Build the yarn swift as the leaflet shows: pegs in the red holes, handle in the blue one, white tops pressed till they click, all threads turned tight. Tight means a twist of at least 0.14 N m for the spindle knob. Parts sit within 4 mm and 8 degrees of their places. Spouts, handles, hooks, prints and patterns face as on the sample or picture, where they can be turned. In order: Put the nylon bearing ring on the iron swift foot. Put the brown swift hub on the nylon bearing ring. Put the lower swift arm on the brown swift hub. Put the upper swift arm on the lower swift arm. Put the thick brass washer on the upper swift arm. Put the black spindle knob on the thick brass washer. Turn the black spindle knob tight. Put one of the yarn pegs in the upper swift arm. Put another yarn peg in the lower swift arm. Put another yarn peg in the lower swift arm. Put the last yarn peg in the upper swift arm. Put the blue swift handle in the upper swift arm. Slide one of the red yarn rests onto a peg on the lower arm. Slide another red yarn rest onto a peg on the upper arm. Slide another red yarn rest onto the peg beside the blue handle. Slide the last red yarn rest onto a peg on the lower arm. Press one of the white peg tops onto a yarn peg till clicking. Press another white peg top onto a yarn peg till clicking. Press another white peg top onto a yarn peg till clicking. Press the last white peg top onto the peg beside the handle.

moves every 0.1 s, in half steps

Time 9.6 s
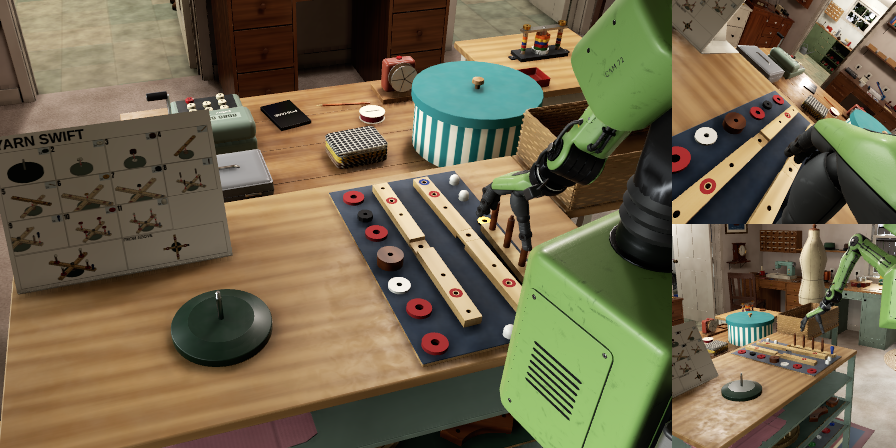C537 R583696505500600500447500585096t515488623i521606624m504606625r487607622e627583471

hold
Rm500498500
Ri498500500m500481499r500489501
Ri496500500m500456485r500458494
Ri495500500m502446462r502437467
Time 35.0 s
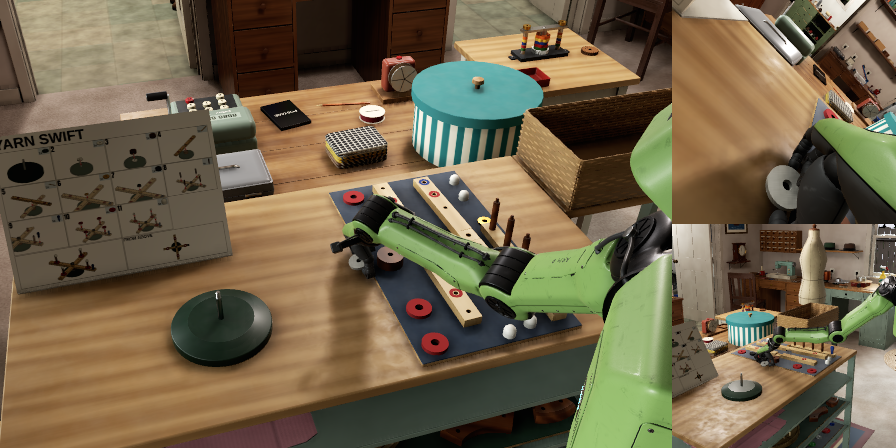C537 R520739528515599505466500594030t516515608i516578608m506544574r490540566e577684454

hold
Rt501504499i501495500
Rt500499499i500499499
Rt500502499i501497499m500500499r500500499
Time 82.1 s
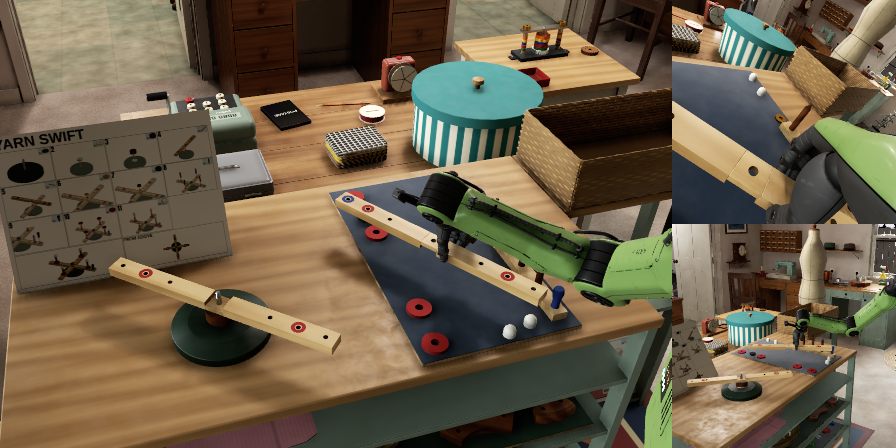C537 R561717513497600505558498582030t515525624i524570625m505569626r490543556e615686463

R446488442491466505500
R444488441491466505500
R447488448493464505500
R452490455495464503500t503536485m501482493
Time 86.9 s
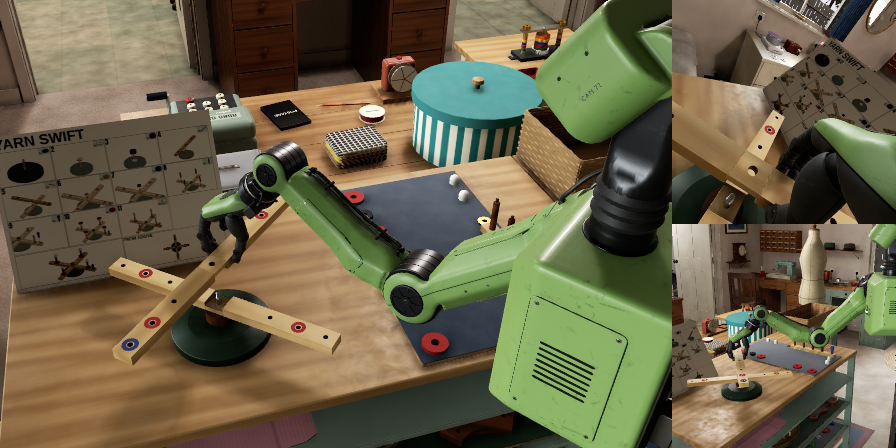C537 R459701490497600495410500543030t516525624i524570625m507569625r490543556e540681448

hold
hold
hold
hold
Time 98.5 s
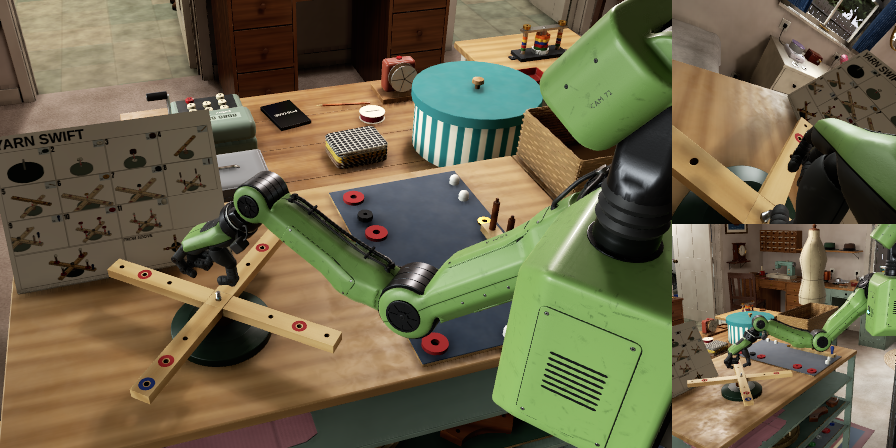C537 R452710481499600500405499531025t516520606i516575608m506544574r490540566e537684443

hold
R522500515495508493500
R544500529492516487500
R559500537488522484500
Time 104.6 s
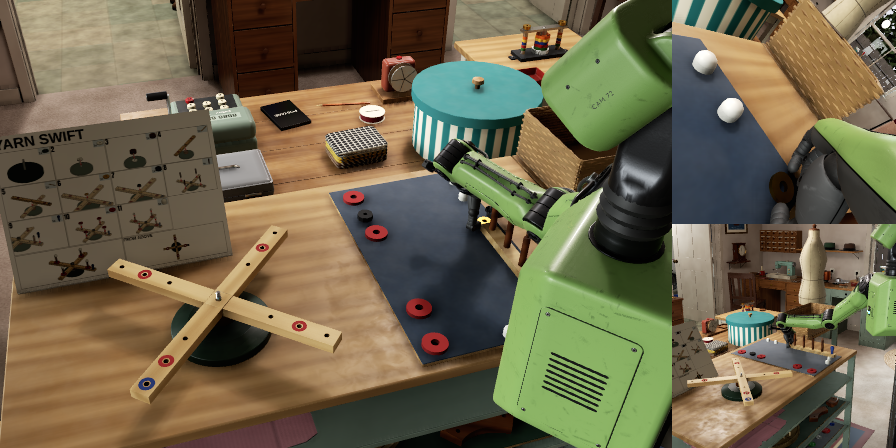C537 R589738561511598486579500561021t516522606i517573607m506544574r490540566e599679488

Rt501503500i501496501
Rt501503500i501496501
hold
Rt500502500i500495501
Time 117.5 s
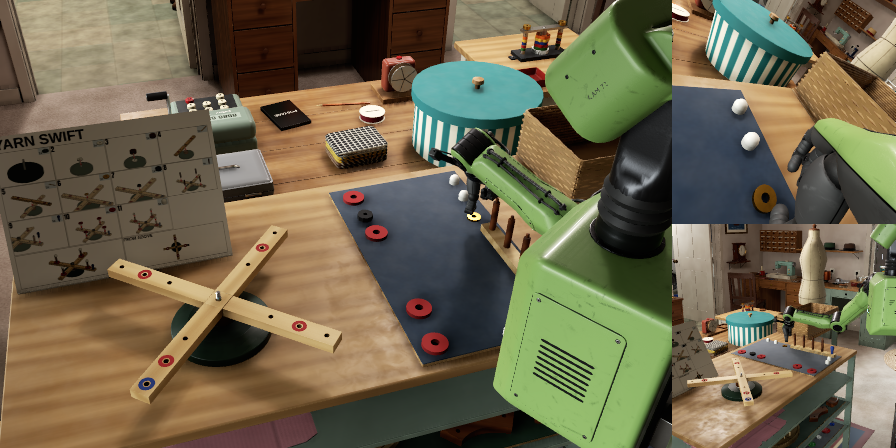C537 R584728566501600499556501583024t517520606i517574607m506544574r490540566e610683482

R502498498
hold
hold
R498500500
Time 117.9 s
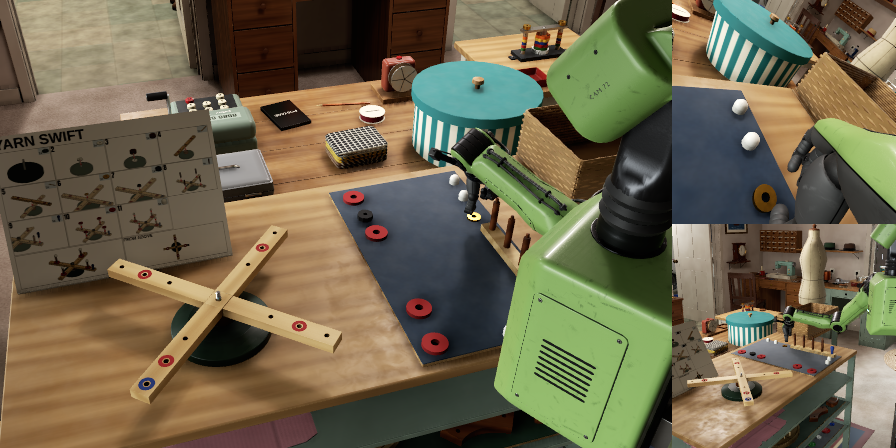C537 R584728565501600499556501583024t517520606i517574607m506544574r490540566e610683482

hold
hold
R498512500502498500500
R498522500502494500500
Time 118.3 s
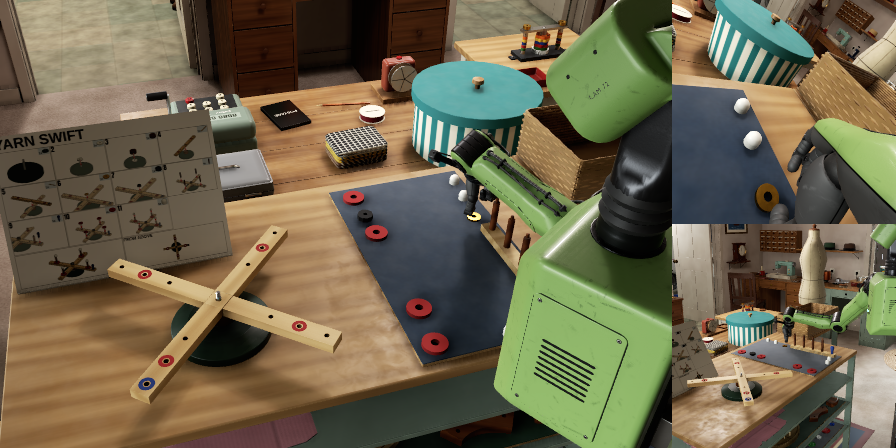C537 R583730565500600499555500584024t517520606i517574607m506544574r490540566e610684482

R498516500502496500500
hold
R498500500
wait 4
R500500502500500500500
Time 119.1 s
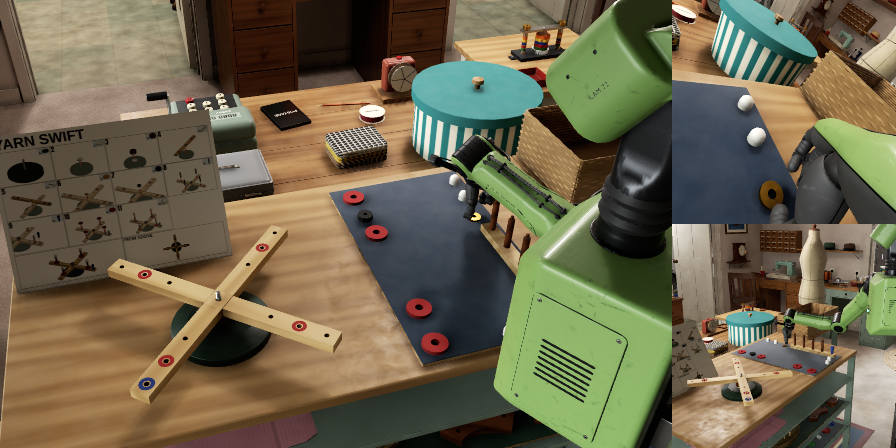C537 R583731565500600500554500584024t517520606i517574607m506544574r490540566e611684481

hold
hold
hold
R500518498500496500500
R500534498500490500500
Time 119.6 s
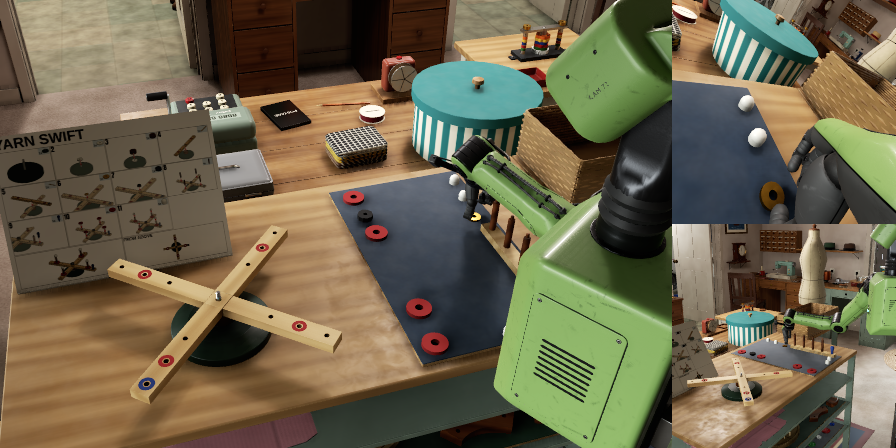C537 R583732566500600500553500585024t517520606i517574607m506544574r490540566e610685481

R500536500500490500500
R500524500500494500500
R500512500
hold
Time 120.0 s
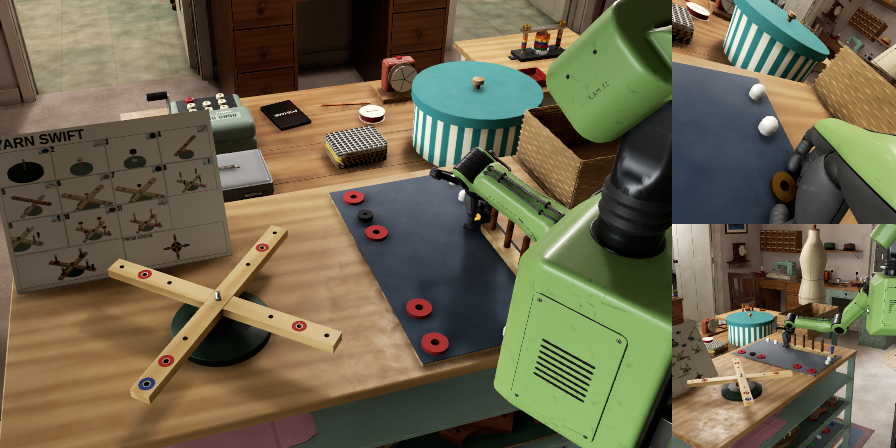C537 R583738566500600500548500588024t517520606i517574607m506544574r490540566e610686480

Ri500500501
Rt500503500i500496501
Rt500504500
Ri500495500
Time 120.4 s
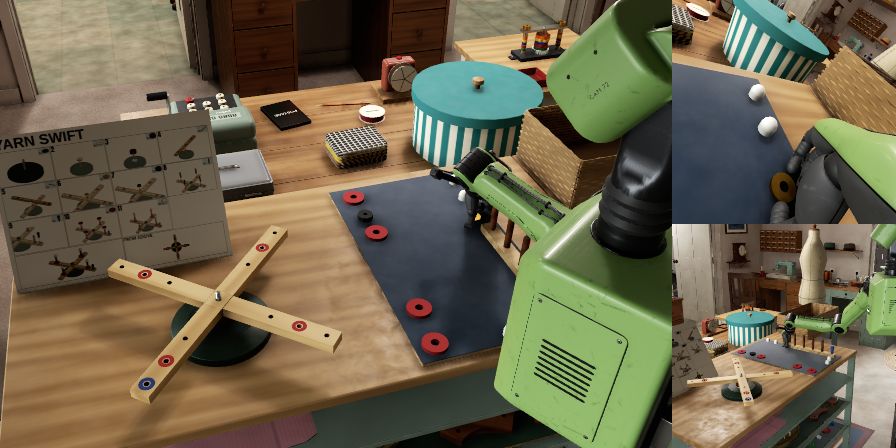C537 R583738566500600500548500588020t517523606i517572607m506544574r490540566e610686480

R498504498t500503500i500495500
Ri500495500
Rt501502500i501495500
Rt501502500i501495500
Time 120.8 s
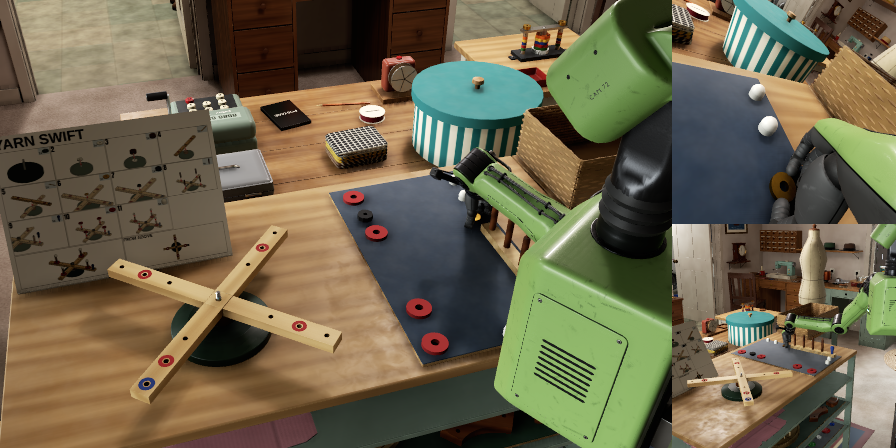C537 R583738566500600500548500588015t517525606i517567607m506544574r490540566e610686480

Rt500503500
Rt499500500i500499500
Rt500502499i500497499m500500497r500501498
Rr500500497
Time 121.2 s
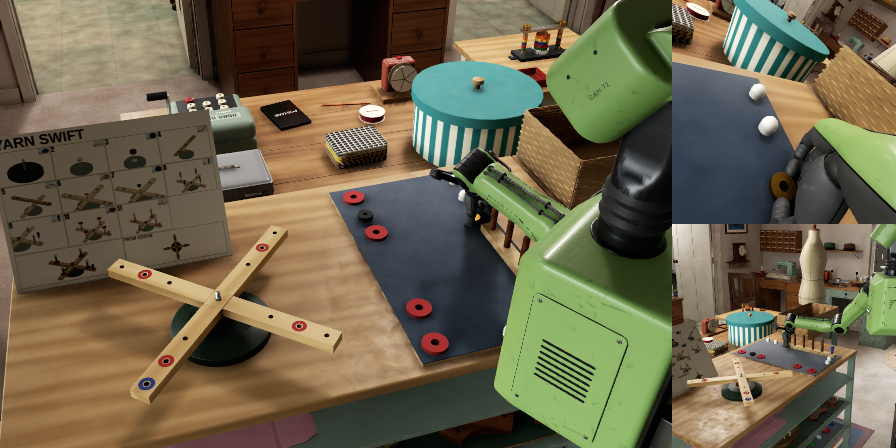C537 R583738566500600500548500588014t517526606i517566607m506544572r490540564e610686480

Rt501504499i501496499m500500497r500500497
Rm500500497r500500497
Rt500503499m500500497r500500497
Rm500500497r500500497
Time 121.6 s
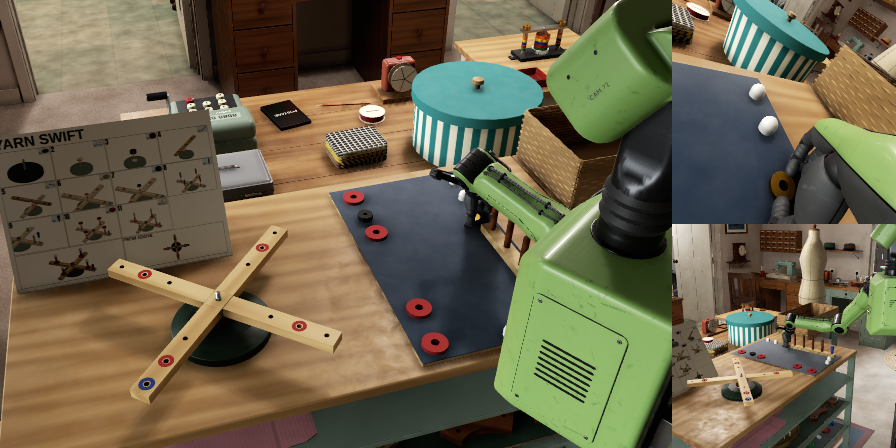C537 R583738566500600500548500588013t517527606i518567607m506544568r490540560e610686480

R500502500m500500497r500501497
R506502503500502500500
R513502508500506500500m500501498
R519502511500508500500i500496499r500501499
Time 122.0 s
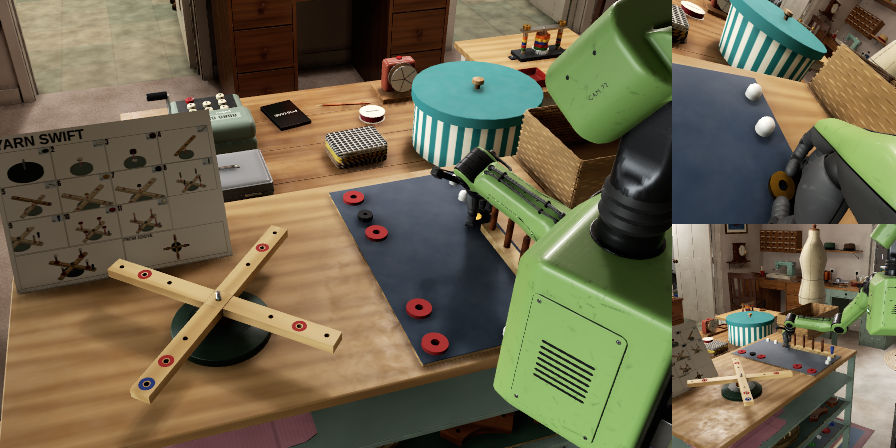C537 R585738566500600500551500586014t517527606i518566607m506545565r490541558e610686480

R521502511500508500500
R521502511500506500500
R521500509500506500500
R519500509500508500500t500503499i500497500m500500499
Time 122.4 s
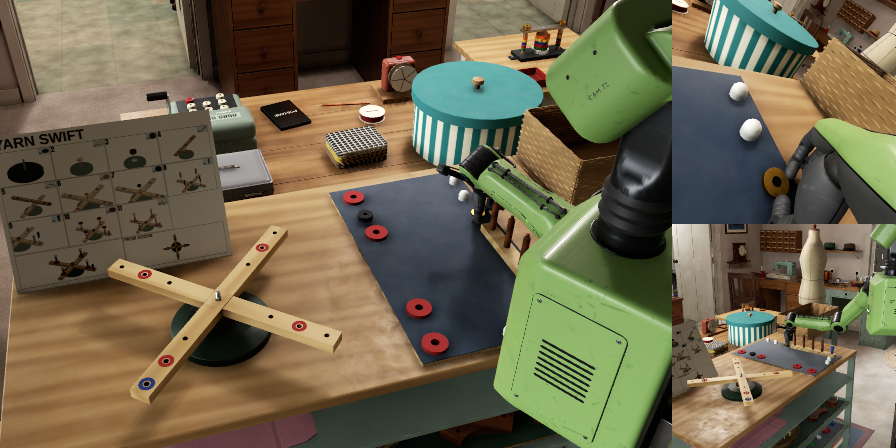C537 R589738569500600500555500583010t517529605i518563606m506545565r490542557e611684482

R517500509500508500500i500498500
R509500505m500499501r500500501
Rt500501500
Rt500498501i500503501m500499503r500499503
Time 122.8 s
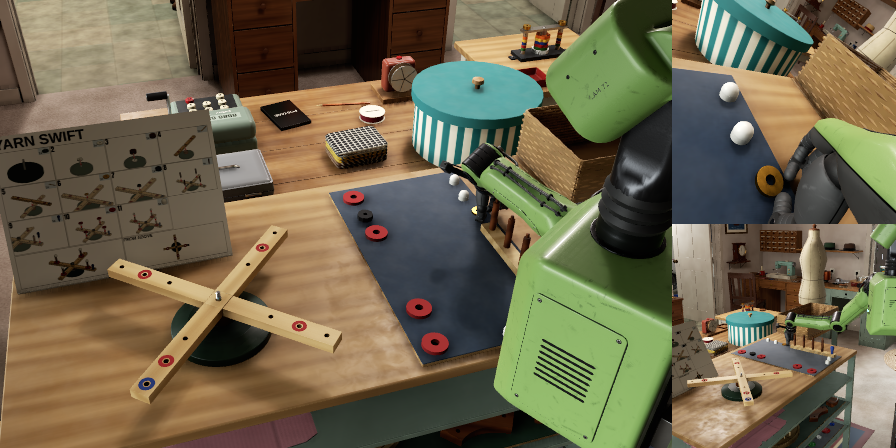C537 R591738570500600500557500582007t517530605i518561606m506544566r490542558e610683483

Rt500494502i499508502m500500506r500499505
Rt499491502i498511501m500500506r500498507
Rt499492502i498510501m500500506r500499505
Rt499493500i499507500
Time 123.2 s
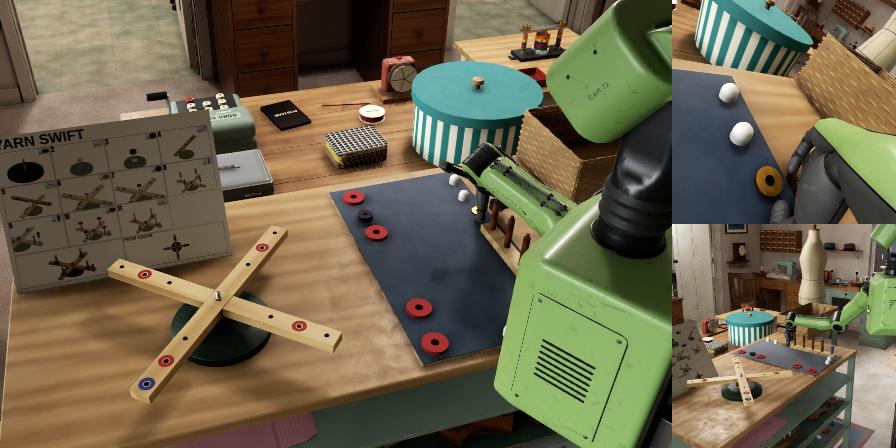C537 R591738570500600500557500582020t517523607i517573608m506544573r490540565e610683483

Ri500502500
Rt500496500
R500500498i500499500
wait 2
R500492502498508502500t499494501i499504500
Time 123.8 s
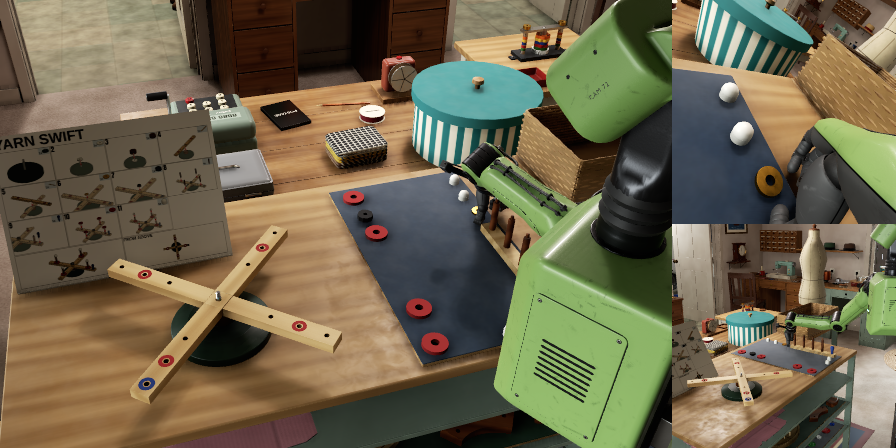C537 R591738570500600500557500582024t516520606i517573607m506544574r490540566e610683483

R495484505495518505500t499493501
R491486509493526509500t500497500
R488494510492528511500t500501500
R488500510492524511500
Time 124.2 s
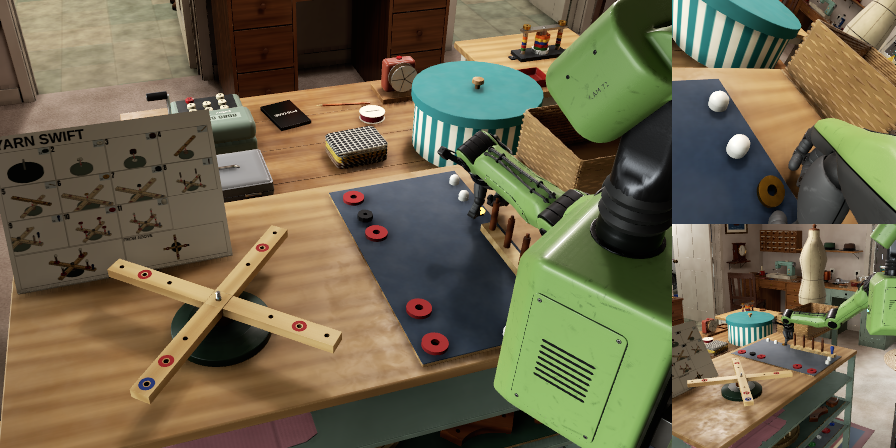C537 R589736571493600496570508571030t516515607i516577607m506544574r490540566e604679487

R491506507495518509500
R495512503497508506500
R500516500500498502500
R502512500500496500500
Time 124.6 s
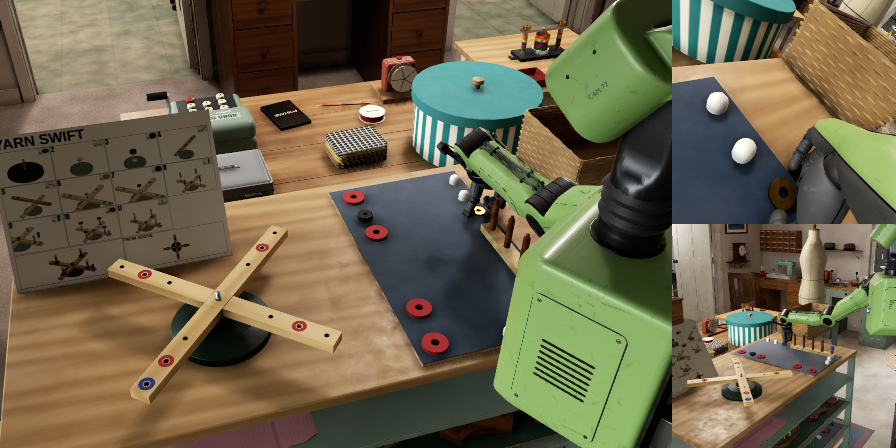C537 R587738572488599493575513565030t516516607i516577607m506544574r490540566e599676489

hold
hold
R504502503t500503499i500496500
R506502503t501504499i501495500
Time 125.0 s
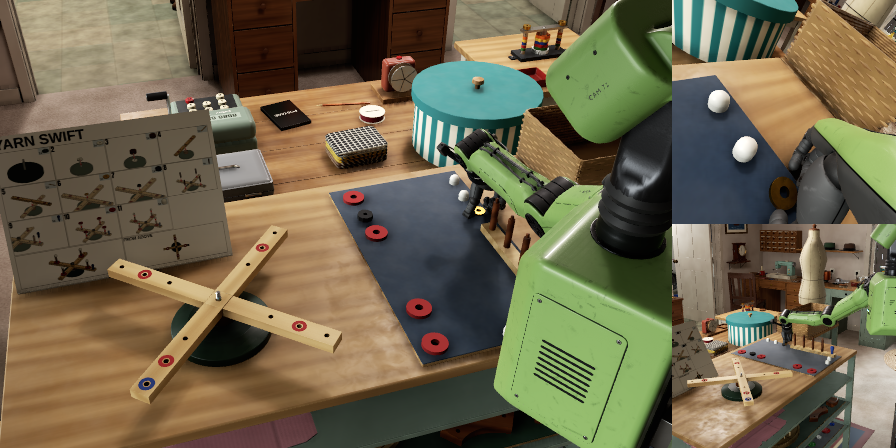C537 R587739572488599493574513566029t516516607i516576608m506544574r490540566e599675489

R507502505t501504499i501495500
R507502505i500499500
Rt500505499i500497499m500500498r500500499
Rt501508499i501494498m500500497r500500497
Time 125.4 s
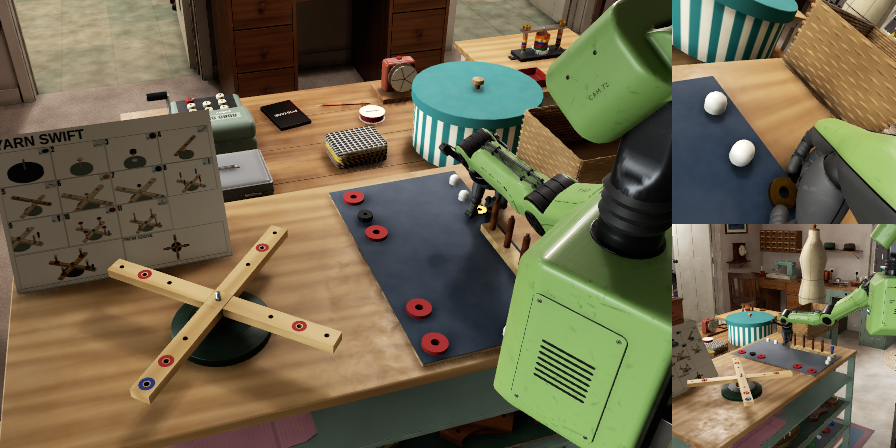C537 R588739573488599493574513566023t516520606i517572607m506544574r490540565e599674490

Ri501495498m500500497
R502500500t501507499i501495499m500500497r500500497
Rt500506499i500496499m500500497r500500497
Rt500505499i500496499m500500497
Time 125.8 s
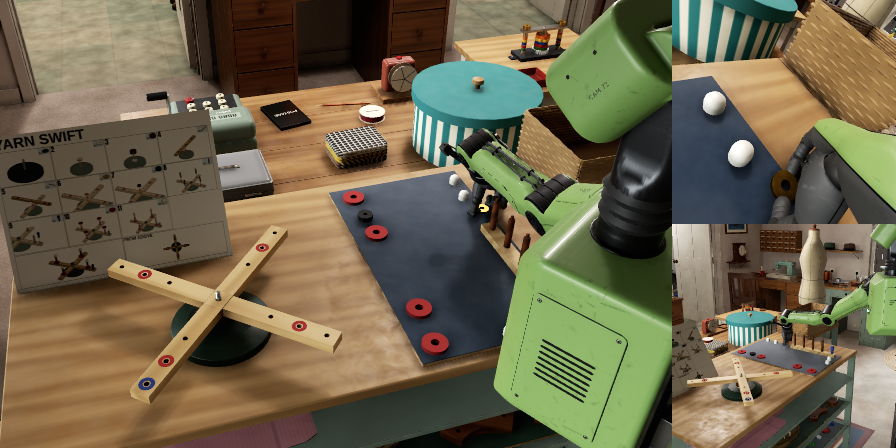C537 R589739573488599493574513566013t517527605i518566606m506544569r490540561e599674490

Rt501505499i501495499m500500497r500500497
Rt501506499i501494499m500500497
Ri501493499m500500497r500501497
Rt501507498m500500497
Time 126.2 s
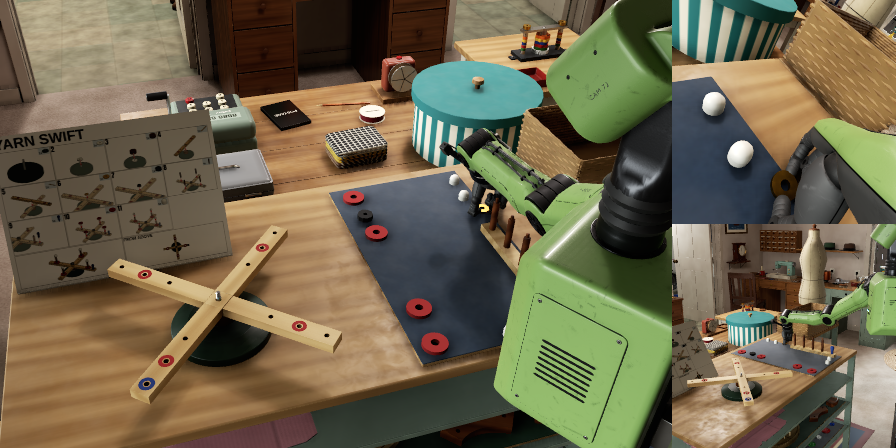C537 R589739573488599493574513566012t517528605i518566606m506544566r490540559e599674490

Ri501493498m500501498
Rm500501498r500501499
R500498500
R500492500500502500500
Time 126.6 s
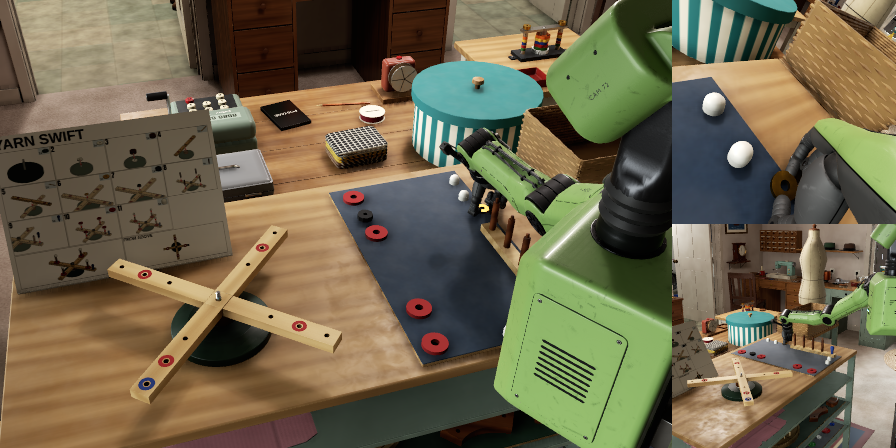C537 R589738573488599493574513566012t517528606i518566607m506545563r490542556e599674490

R500488500500504500500r499501499
R498488500500504500500
R498492500
R500496498
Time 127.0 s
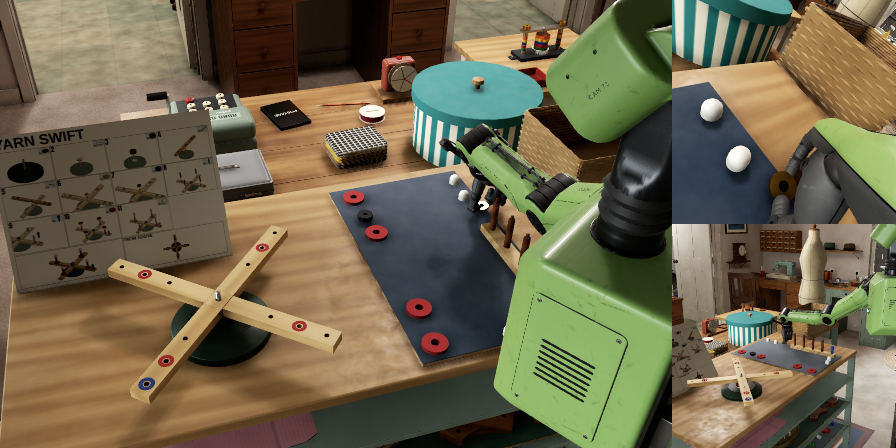C537 R589736573488599494576513564012t518528607i518565607m506545563r489543555e599674490

hold
R500500500
R500498500
R500490500500502500500
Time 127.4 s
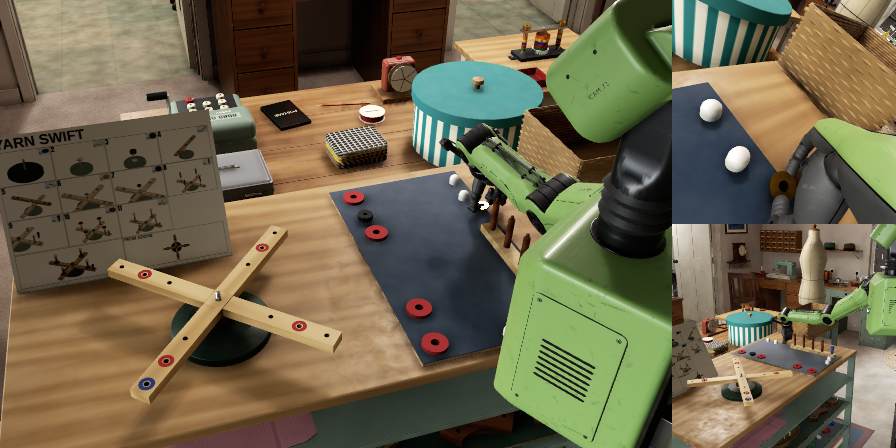C537 R589736573488599493576513564012t518528607i518565607m506545563r489543555e600674490

R500482500500506500500
R498480500500506500500
R498482500500506500500
R500488500
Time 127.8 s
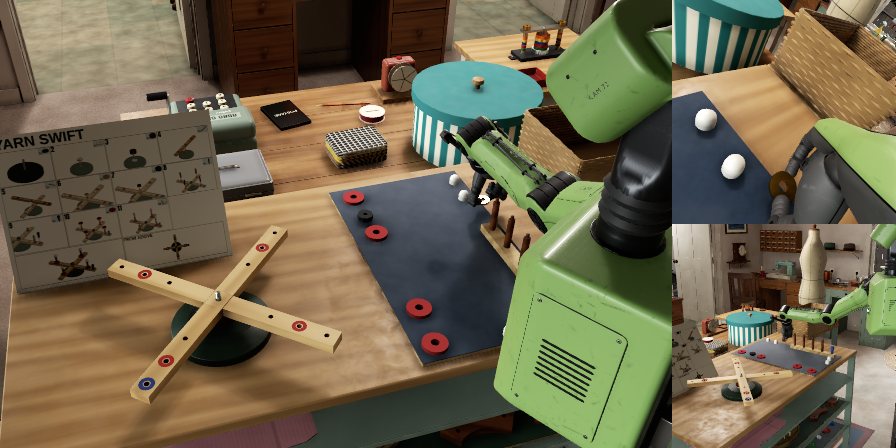C537 R589732573488599494579513560012t518528607i518565607m506545563r489543555e600673491

hold
hold
hold
R498486498500504500500
R498472498500506500500
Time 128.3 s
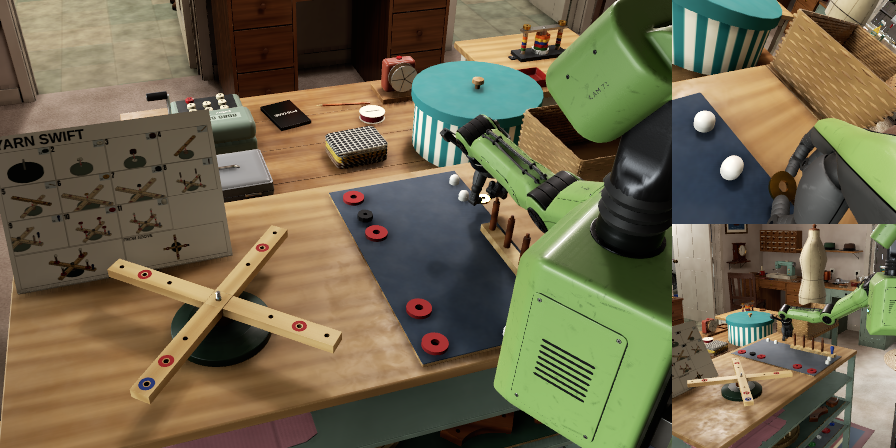C537 R589731573488599494579513560012t518528607i518565607m506545563r489543555e600673491

R500466500500508500500
R500468500500508500500
R500480500
hold
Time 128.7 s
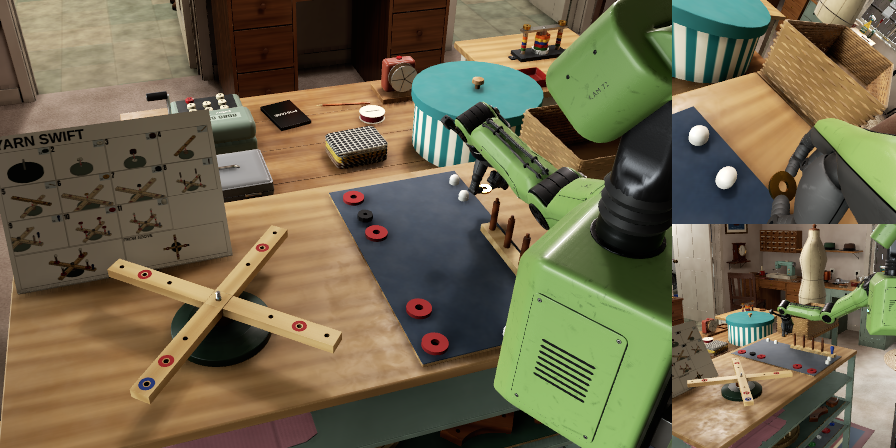C537 R588725573487599495582513556012t518528607i518565607m506545563r489543555e601672492

hold
B500500501
B500500509
B500500524
B500500541
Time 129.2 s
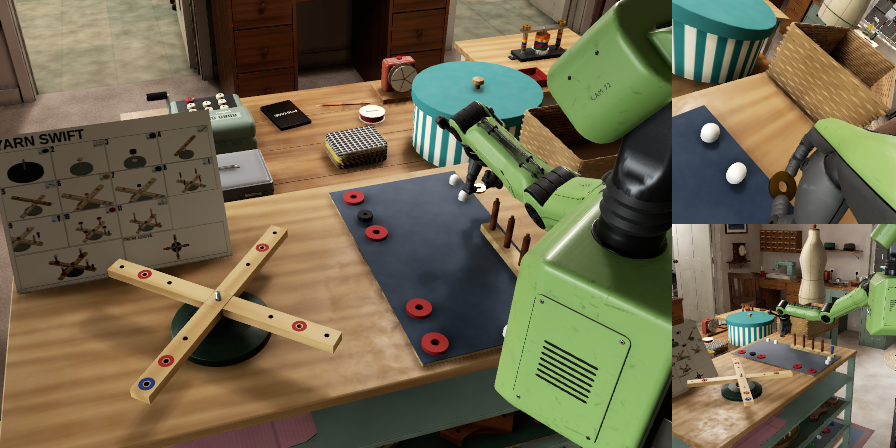C537 R583725573487599494580513558012t518528607i518565607m506545563r489543555e597672492

R494498497 B500500555
R494498497t499507497 B500500563
B500500568
R500500498 B500500566
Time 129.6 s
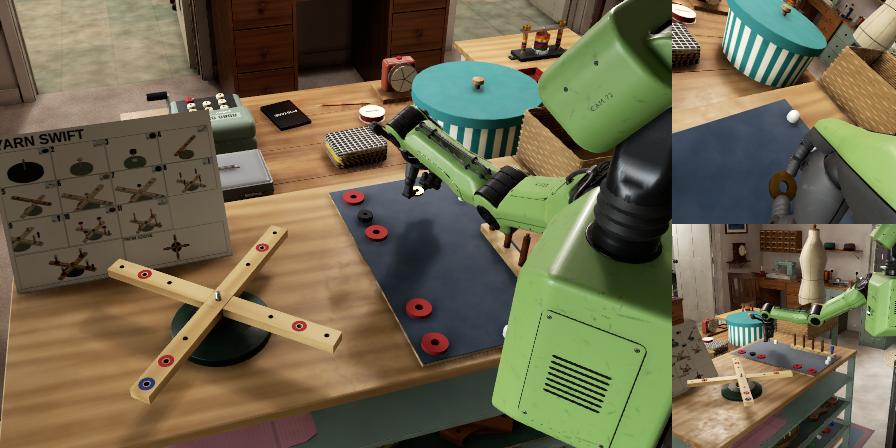C537 R546725569489599492568513572012t517528607i518565607m506545563r489543555e576672492

B500500561
B500500551
B500500538
R502500502 B500500521
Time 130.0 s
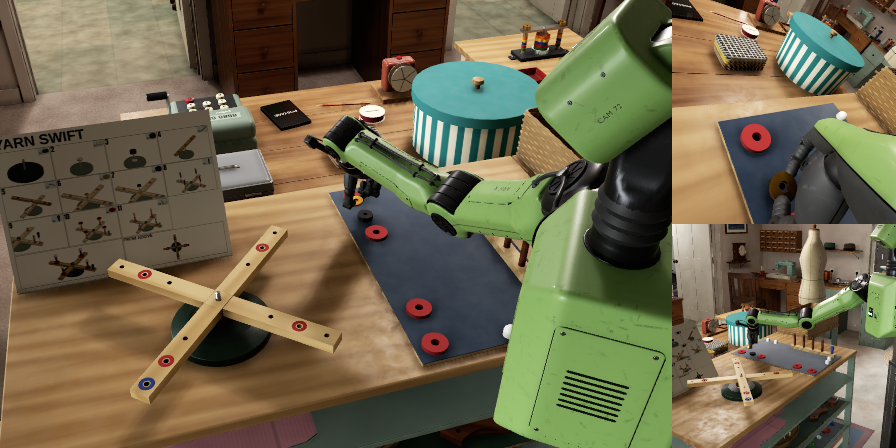C537 R516725560490599491556513582012t517528607i518565607m506545563r489543555e558672488

R504500503
R504498503
hold
hold
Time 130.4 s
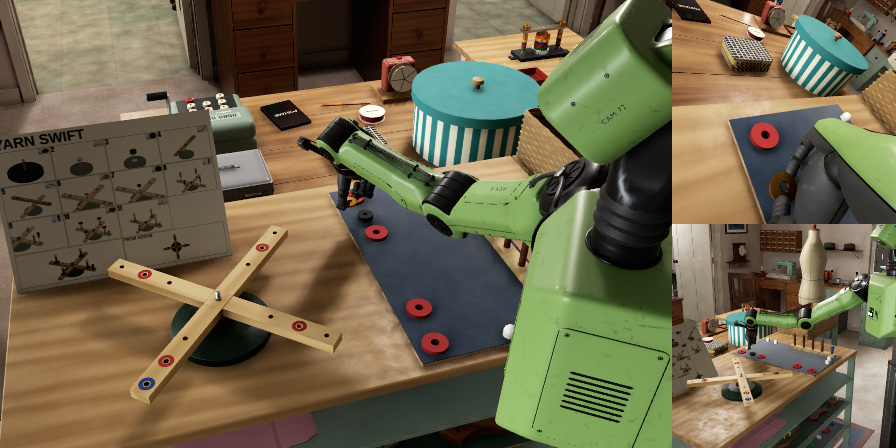C537 R515725559490599491555513582012t517528607i518565607m506545563r489543555e556672488

R498500500
hold
hold
R490484486496496497500
